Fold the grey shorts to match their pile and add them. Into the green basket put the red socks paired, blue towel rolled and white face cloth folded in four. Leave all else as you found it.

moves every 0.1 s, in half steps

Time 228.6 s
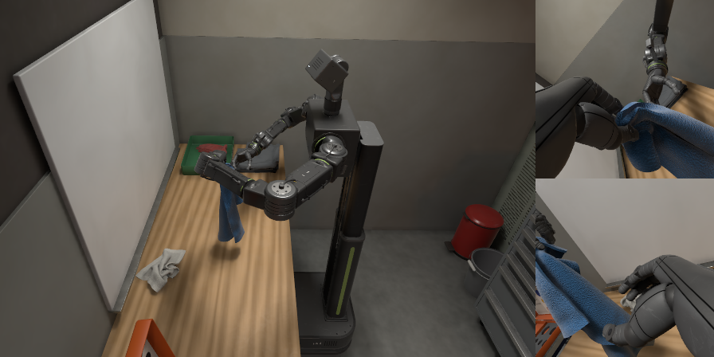C536 R477720567501531405400499499040t513513604i518566605m503566605r489566602l477568592e538711676 L462694532500591542484541411002t513466605i519450607m500452608r489461602l477460592e514665449

R515518429
R513522432
R512522442
R508520454e490532460
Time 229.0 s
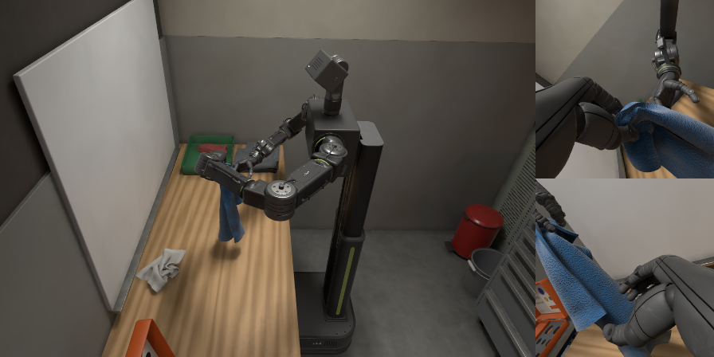C536 R479724556501531405400499499040t513513604i518566605m503566605r489566602l477568592e536722665 L461694532500591542484542411002t513466605i519450607m500452608r489461602l477460592e514665449

R507514468
hold
hold
hold
hold
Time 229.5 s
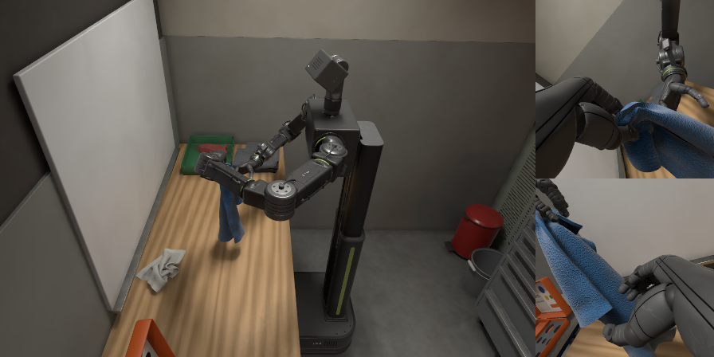C536 R480725553501531405400499499040t513513604i518566605m503566605r489566602l477568592e536724662 L462694532500591542484542411002t513466605i519450607m500452608r489461602l477460592e514665449

hold
hold
R502498504
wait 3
R502500502
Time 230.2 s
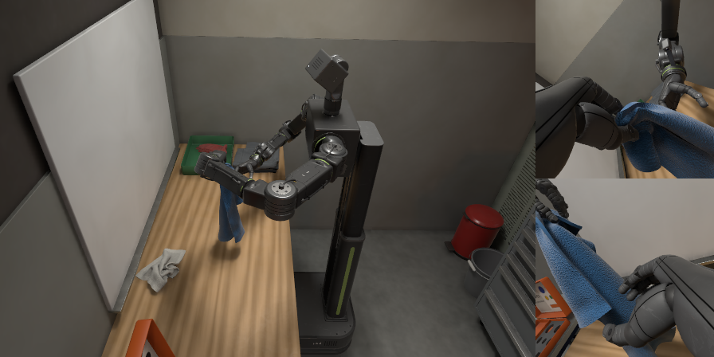C536 R480725554501531405400499499040t513513604i518566605m503566605r489566602l477568592e536724662 L462694532500591542484542411002t513466605i519450607m500452608r489461602l477460592e514665449

hold
hold
R502498494
R503498486
R501498476
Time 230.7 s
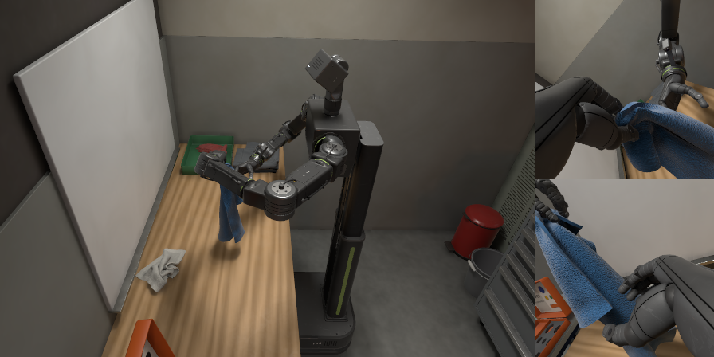C536 R479725553501531405400499499040t513513604i518566605m503566605r489566602l477568592e535725661 L462694532500591542484542411002t513466605i519450607m500452608r489461602l477460592e514665449

R501498470
R501498466500500498500
R501498466
R501498468
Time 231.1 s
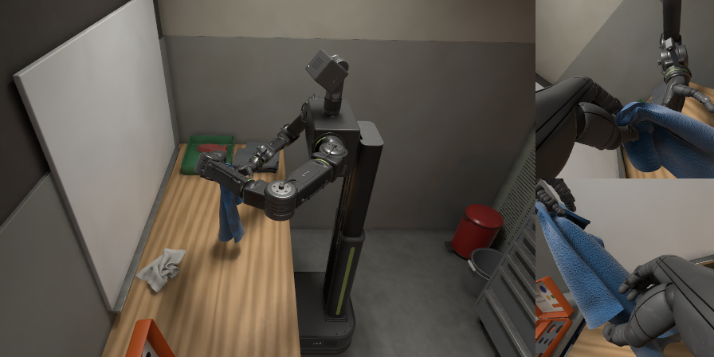C536 R479725547501531405400500499040t513513604i518566605m503566605r489566602l477568592e533728656 L461694532500591542484542411002t513466605i519450607m500452608r489461602l477460592e514665449

R501500472
R501500476
R501498482
hold
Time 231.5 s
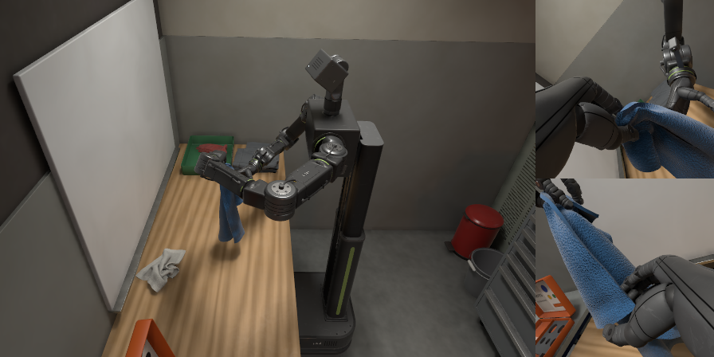C536 R479725543501531405400500499040t513513604i518566605m503566605r489566602l477568592e532730651 L462694532500591542484542411002t513466605i519450607m500452608r489461602l477460592e514665449

hold
hold
hold
hold
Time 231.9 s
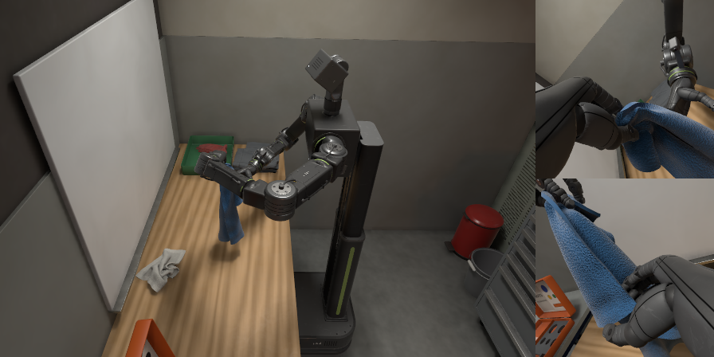C536 R479725542501531405400500499040t513513604i518566605m503566605r489566602l477568592e532730651 L461694532500591542484542411002t513466605i519450607m500452608r489461602l477460592e514665449

hold
hold
hold
hold
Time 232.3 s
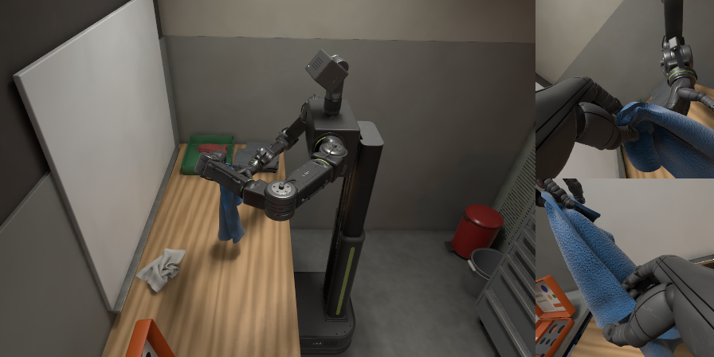C536 R479725542501531405400500499040t513513604i518566605m503566605r489566602l477568592e532730651 L461694532500591542484542411002t513466605i519450607m500452608r489461602l477460592e514665449

hold
hold
hold
hold
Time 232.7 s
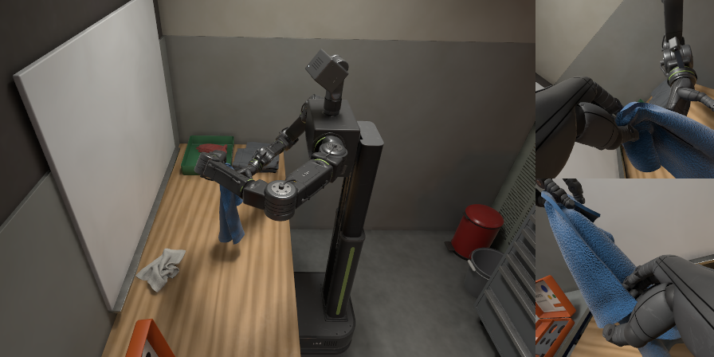C536 R479725542501531405400500499040t513513604i518566605m503566605r489566602l477568592e532730651 L462694532500591542484542411002t513466605i519450607m500452608r489461602l477460592e514665449

hold
hold
hold
hold
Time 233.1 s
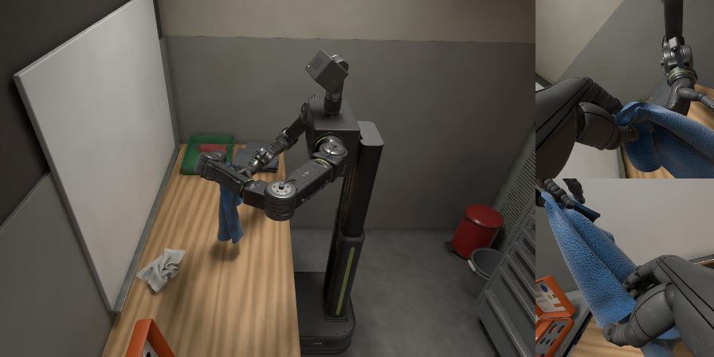C536 R479725542501531405400500499040t513513604i518566605m503566605r489566602l477568592e532730651 L461694532500591542484542411002t513466605i519450607m500452608r489461602l477460592e514665449

hold
hold
hold
hold
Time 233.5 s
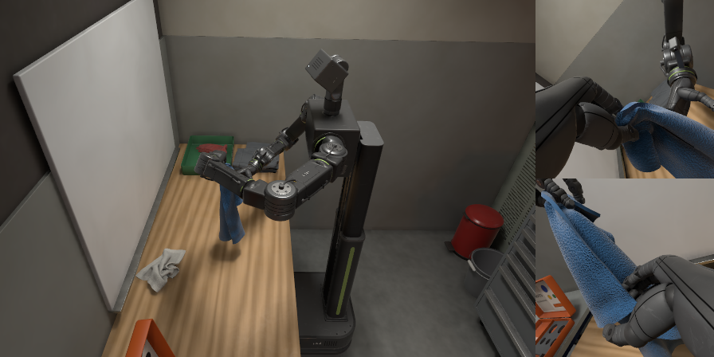C536 R479725542501531405400500499040t513513604i518566605m503566605r489566602l477568592e532730651 L462694532500591542484542411002t513466605i519450607m500452608r489461602l477460592e514665449

hold
hold
hold
hold
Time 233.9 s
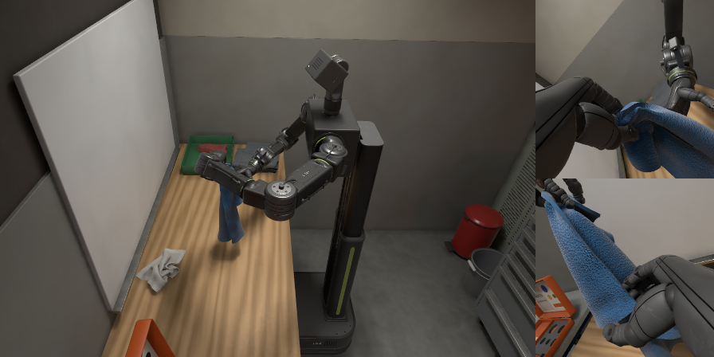C536 R479725542501531405400500499040t513513604i518566605m503566605r489566602l477568592e532730651 L461694532500591542484542411002t513466605i519450607m500452608r489461602l477460592e514665449

hold
hold
hold
hold
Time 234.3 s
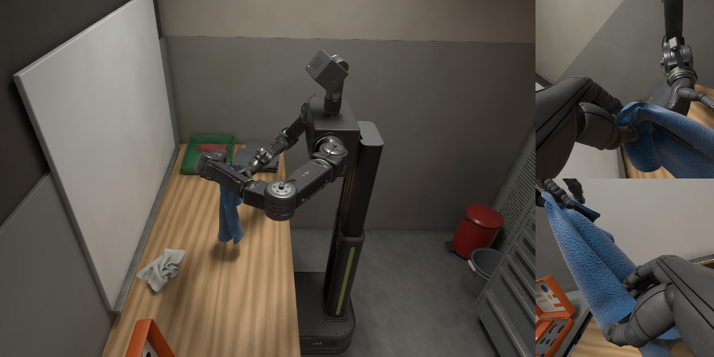C536 R479725542501531405400500499040t513513604i518566605m503566605r489566602l477568592e532730651 L461694532500591542484542411002t513466605i519450607m500452608r489461602l477460592e514665449

hold
hold
hold
hold
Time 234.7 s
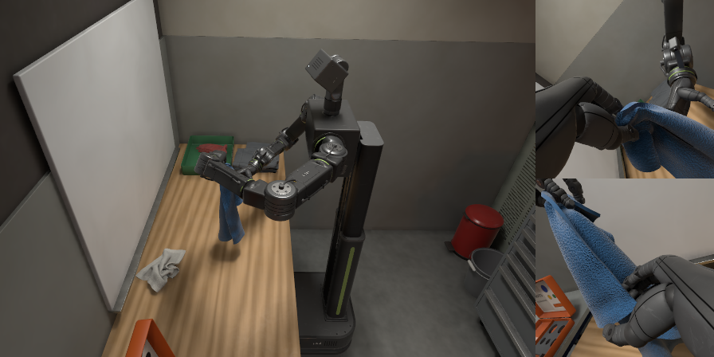C536 R479725542501531405400500499040t513513604i518566605m503566605r489566602l477568592e532730651 L461694532500591542484542411002t513466605i519450607m500452608r489461602l477460592e514665449

hold
hold
hold
hold
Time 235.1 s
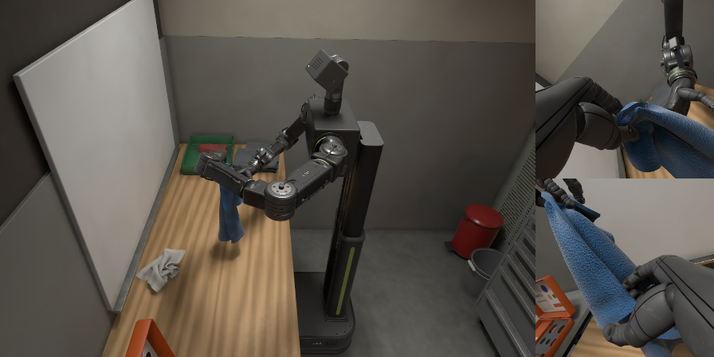C536 R479725542501531405400500499040t513513604i518566605m503566605r489566602l477568592e532730651 L461694532500591542484542411002t513466605i519450607m500452608r489461602l477460592e514665449

R502500500t500503500i500497500m500497500r500497500l500498500
R500500500t500505500i500495500m500495500r500495500l500496500
R498500502i500495500m500495500r500495500l500496500
R496498502t500504500i500495500m500495500r500495500l500496500
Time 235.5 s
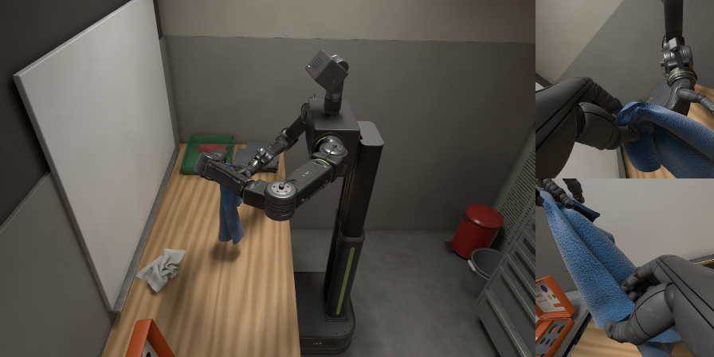C536 R478725542501531405400500499031t513517604i518561605m503561605r490561602l477564592e532730651 L462694532500591542484542411002t513466605i519450607m500452608r489461602l477460592e514665449

Rt500503500i500495500m500495500r500495500l500496500
Rt500503500i500495500m500495500r500495500l500495500
Rt500503500i500495500m500495500r500495500l500495500
Rt500503500i500495500m500495500r500495500l500495500
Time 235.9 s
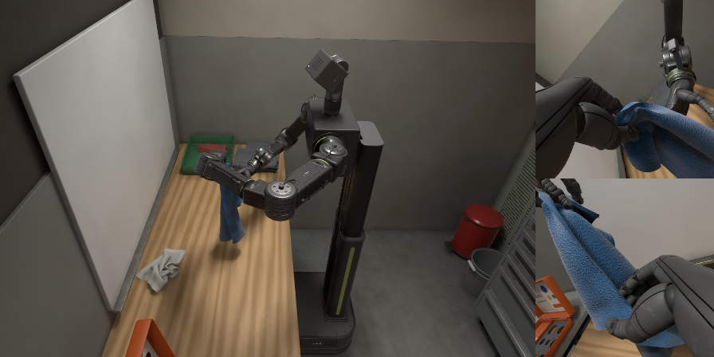C536 R478725542501531405400500499021t513521604i518555605m503554605r490555602l477558592e531730651 L461694532500591542484542411002t513466605i519450607m500452608r489461602l477460592e514665449

Rt500503500i500495500m500495500r500495500l500495500
Rt500503500i500495500m500495500r500495500l500495500
Rt500504500i500495500m500495500r500495500l500495500
Ri500495500m500495500r500495500l500495500
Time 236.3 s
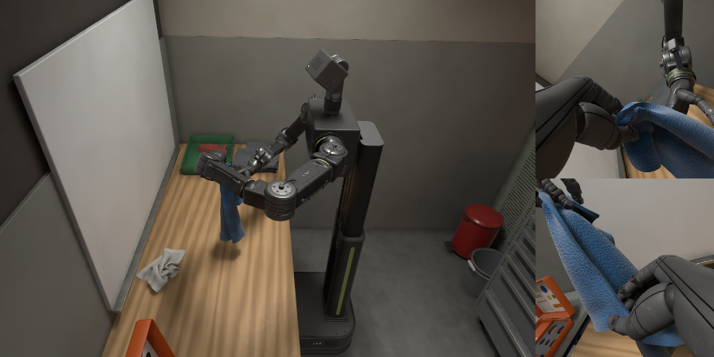C536 R478725542501531405400500499011t513525604i518549605m503548605r489549602l477552592e531730651 L461694532500591542484542411002t513466605i519450607m500452608r489461602l477460592e514665449

Rt500504500i500495500m500495500r500495500l500495500
Rt499504500i500494500m500495500r500495500l500494500
Rt499504501i500494500m500495500r500495500l500494500
Rt500504500i500493498m500494499r500495500l500494500
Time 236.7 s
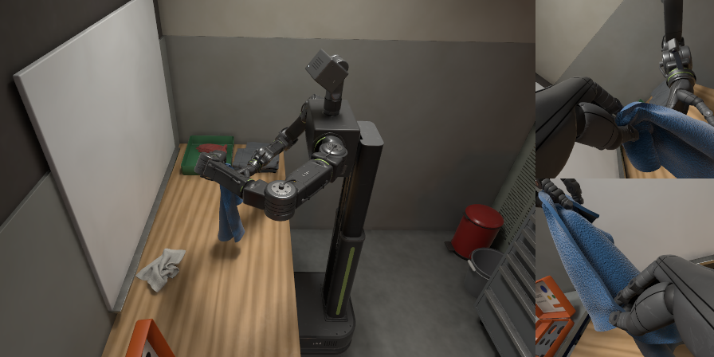C536 R478725542501531405400500499002t512528605i518543606m503542606r489543602l477544592e531730651 L462694532500591542484542411002t513466605i519450607m500452608r489461602l477460592e514665449

Rt500506500m500495500r500495500l500494500
Rt500508500
Rt501513497i499494498m501497499
Rt503529487i498486493m501491495
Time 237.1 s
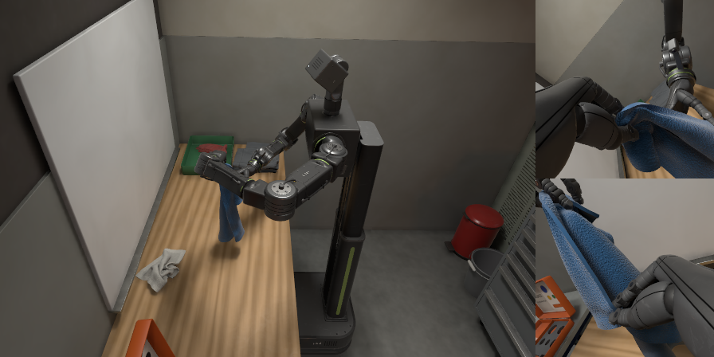C536 R478725542501531405400500499000t512529606i518540605m503541607r489539602l476540592e531730651 L461694532500591542484542411002t513466605i519450607m500452608r489461602l477460592e514665449

Rt506542476i497479488m502487492
Rt506543473i496477487m500486492
hold
hold
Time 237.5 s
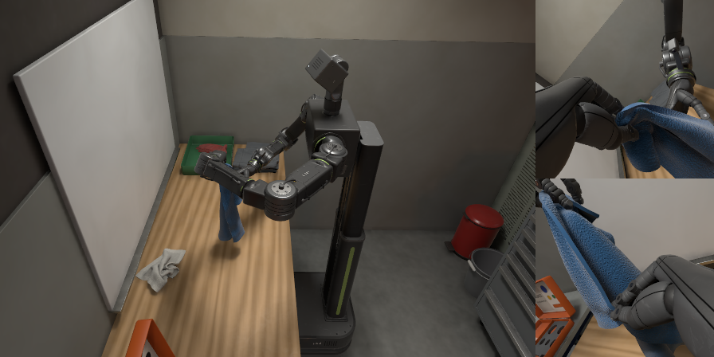C536 R478725542501531405400500499000t513533605i518539604m503539606r489539602l477539592e531730651 L462694532500591542484542411002t513466605i519450607m500452608r489461602l477460592e514665449

hold
hold
R502498508504500502500 L502498502500494498500
R499494518510502502500 L502500502500486498500
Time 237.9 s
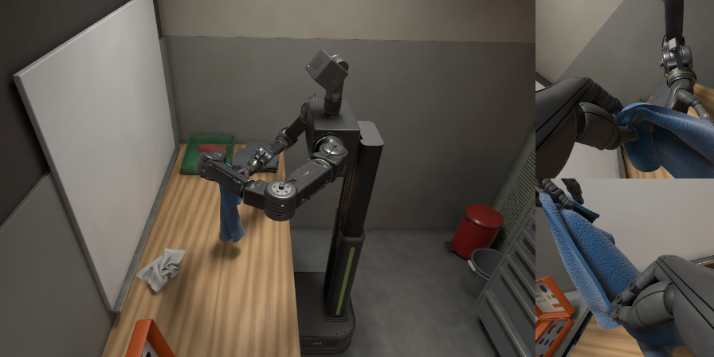C536 R478725543501532405400500499000t513533605i518539604m503539606r489539602l477539592e531730651 L461694532499591542485542410002t513466605i519450607m500452608r489461602l477460592e514665449

R497490528516502505500 L500500502500476496500
R495486536520504507500 L500502502500470494500
R490484540524504509500 L498502504498466494500
R488482540524504509500e471462531 L498502504498464492500
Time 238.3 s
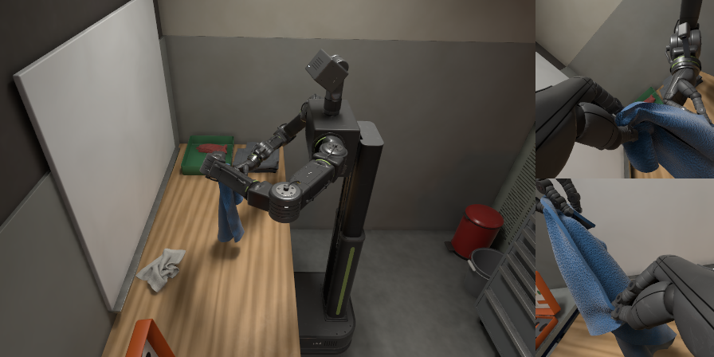C536 R476723548498543410400496501000t512534605i518539604m503539606r489539602l477539592e529726655 L461695532495591541502541409002t512466605i519451607m500452608r489461602l477460592e518664447

R486480539526504509500t506539475 L496502506498464494500e518484489
R486480539524504507500 L496502506500464492500
R484480541524504507500 L496502506500464494500m505518490
R484480541524504507500 L496502506498464494500
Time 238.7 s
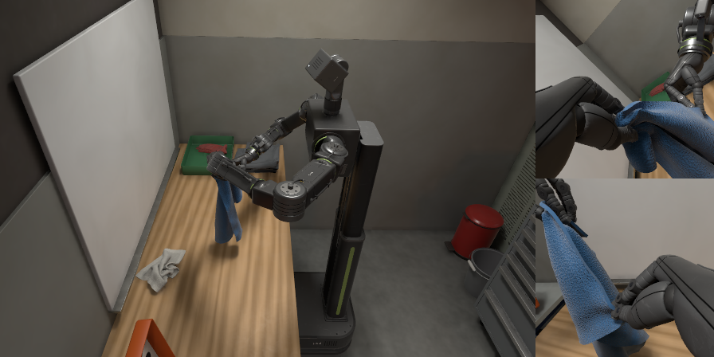C536 R473720555493555417400491502000t512534604i518539604m503539606r489539602l477539592e524719660 L459696533491592539523540411003t512466605i519451607m501452608r489461602l477460592e521662445

R482478541526502509500 L496502508498464494500
R482476541526502509500 L494502508498464492500
R480476541526504509500 L494502510498464492500
R478476541526504509500 L492502510498464494500e500454508
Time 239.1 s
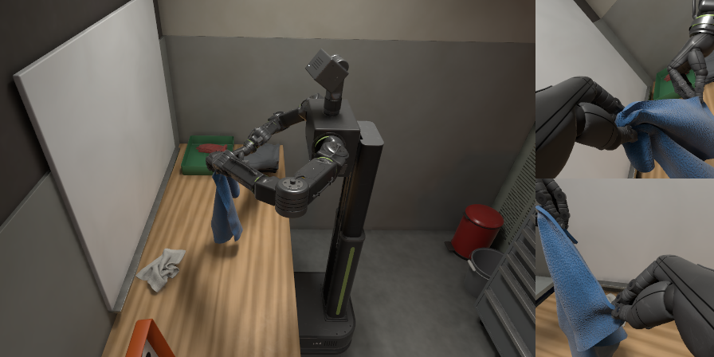C536 R469717562489566426401486502000t513535604i518539605m503540606r489539602l477539592e521712664 L458697534487593535543537418003t511466605i520451607m502451608r489461602l477460592e522658445

R478474539526504509500 L492502510498464496500
R476474539528502511500 L494502510498466498500e495442518
R476472539530500513500 L494502512500466500500e491454520
R472470541532500513500 L493502516500466502500e487482514
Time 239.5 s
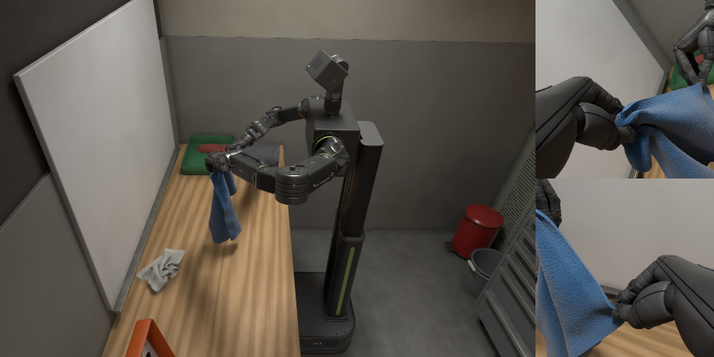C536 R465713569483576438402479500000t512535604i518540605m503540606r489539602l477539592e517706666 L456697535481593531559536428003t510466605i519452607m502451608r489461602l477460592e522649447

R470468541531500515500 L491502518500466502500e480512511
R468468539532500513500 L489502520500466502500
R466468539530500513500 L485502519500464504500
R464466539530500513500 L485502521500464504500
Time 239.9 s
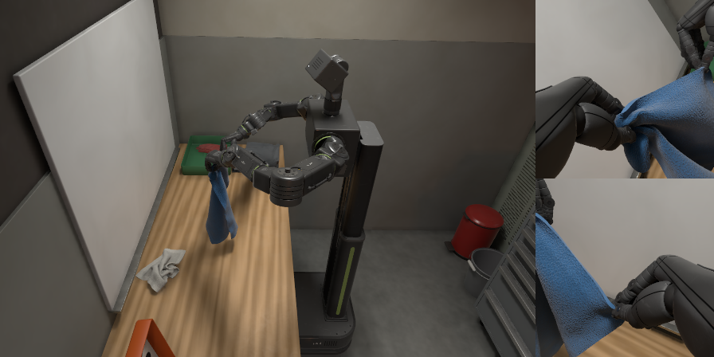C536 R459708576477585452404472496000t513535604i519540605m503540606r489539602l477539592e514699668 L453698538474593526572536441002t509466604i519452607m502450609r489461602l477460592e518652448

R462464541529500515500 L485502523500464504500
R462464541529500515500 L485502527500466504500
R462464539530500513500 L485500525500466504500
R465468535526500511500 L487500524500470504500
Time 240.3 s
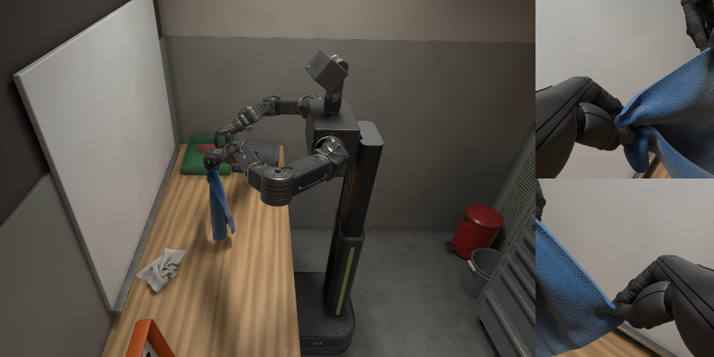C536 R452703584470590467407465490000t513536604i519540605m503540607r489539602l477539592e512693669 L450699542468593520582538456002t508466604i519453607m502450609r489461602l477460592e512655453

R471472527522500511500 L491502520500476502500
R479478519516500509500 L493502516500482502500
R490486512m502487491
hold
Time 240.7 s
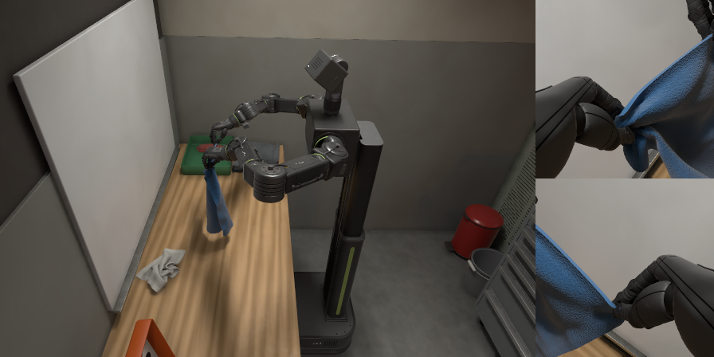C536 R448699587466591475408462487000t512536604i519540605m503540606r489539602l477539592e510689670 L448699545465592517585538465002t508466604i519453607m502450609r489461602l477460592e507656457

hold
hold
hold
hold
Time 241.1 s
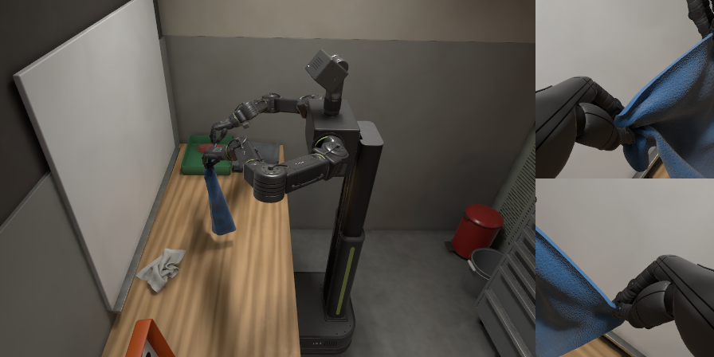C536 R448699587466591475408462487000t512536604i519540605m502540606r489539602l477539592e510689670 L448699544465592517585539465002t508466604i519453607m502450609r489461602l477460592e507656457

hold
R502500498
hold
hold
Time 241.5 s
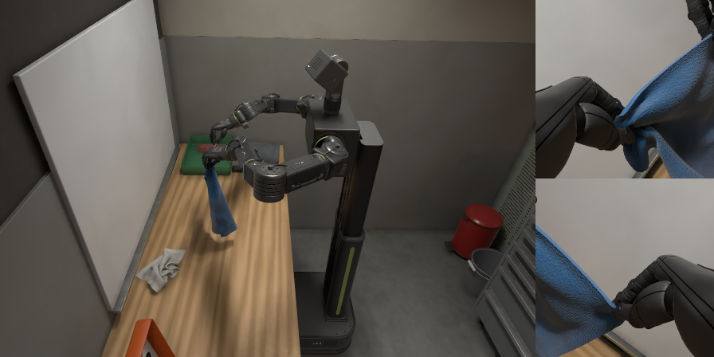C536 R448699587466591475408462487000t512536604i519540605m502540606r489539602l477539592e510689670 L448699545465592516585539465002t508466604i519453607m502450609r489461602l477460592e507656457

hold
hold
hold
hold
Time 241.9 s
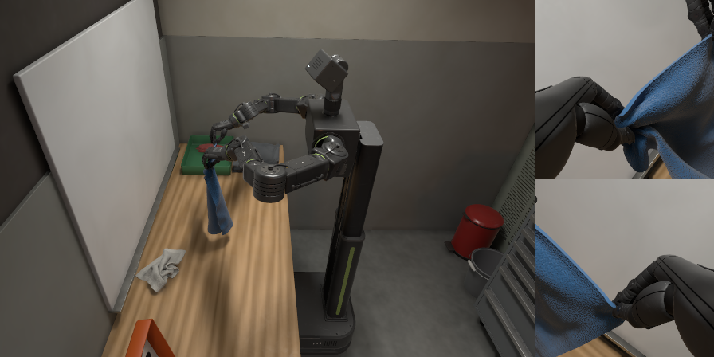C536 R448699587466591475408462487000t512536604i519540605m502540606r489539602l477539592e510689669 L448699544465592517585539465002t508466604i519453607m502450609r489461602l477460592e507656457

hold
hold
R504496498 L504504496504498496500
R506492494500502498500e490490494 L504510492512496494500
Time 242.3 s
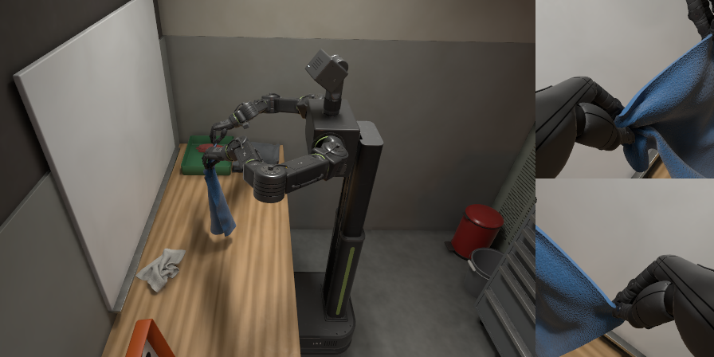C536 R448699587466591475408462487000t512536604i519540605m502540606r489539602l477539592e510689669 L448699544466592517586538466002t508466604i519453607m502450609r489461602l477460592e507656457

R508488488500502496500e484484491 L506520488520494491500
R509484484500502496500e480478487 L507526484526494489500
R509484482500502496500e480476489 L509528484531494485500
R509484484500502494500e482474491 L509528486533492485500
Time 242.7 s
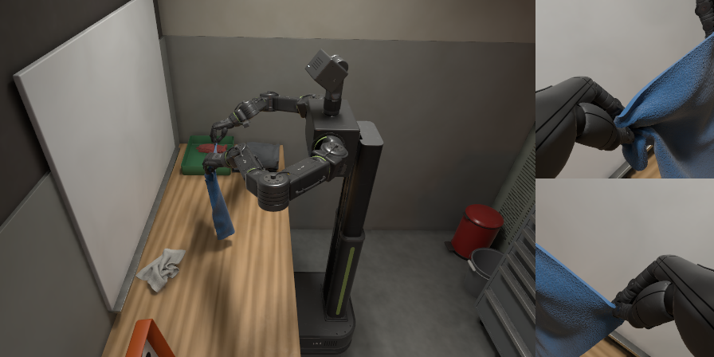C536 R449697584468592475407465489000t512536604i519540605m502540606r489539602l477539592e508686668 L449704542471591530589537474002t507466604i519453607m502450609r489461602l477460592e510660454

R511484486500502494500e482474489 L510528490533492485500
R509484486498504494500e482476489 L510530492533492485500
R511486486498504494500e484478491 L510530492533492485500
R509486486e484478487 L508530494533492485500
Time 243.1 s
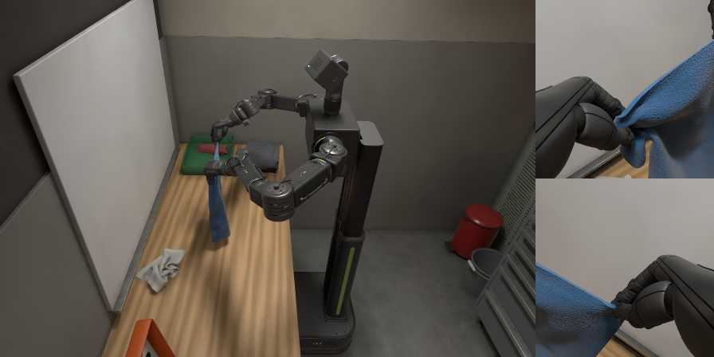C536 R450695582471592475406468491000t512536604i519541605m502540606r489539602l477539592e505682666 L451709542477586546593532485002t507466604i519453607m502450609r489461602l477460592e513667450

R511488486500502494500e484474487 L508528494533492487500
R508488488500502494500e486476489 L508530496533494487500
R508488488498502494500e488474492 L508528496533494487500
R510490488498502494500e488476490 L510528496533496485500
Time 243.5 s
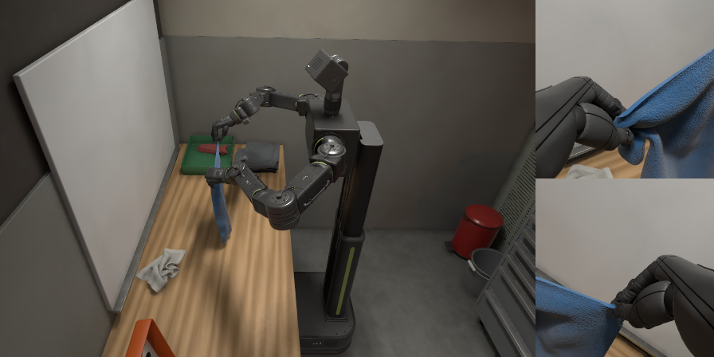C536 R451693580474593475405471492000t513536604i519541605m502540606r489539602l477539592e503678665 L451714541482577561596527495002t506466604i519453607m502449609r489461603l477460592e516673448

R510492488498502494500e490476494 L510528500533498485500
R510492490500502494500e490474492 L510530504533500483500
R508490490500502494500t506536476e490474492 L508530508533500483500
R510492490500502494500e490474490 L508528512533502483500
